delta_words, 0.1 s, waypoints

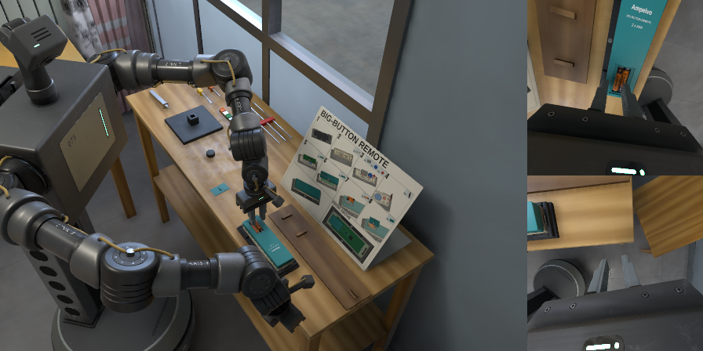R 61 1053 552, 26 94 23, 66 0 -75, 24. L -20 1069 881, 2 100 -3, -83 0 -55, 24. Base. Camera 1133, 0 71 70, 100 0 0

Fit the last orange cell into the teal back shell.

R right 0 tipaway 0 L right 7 down 4 away 7 B500500500
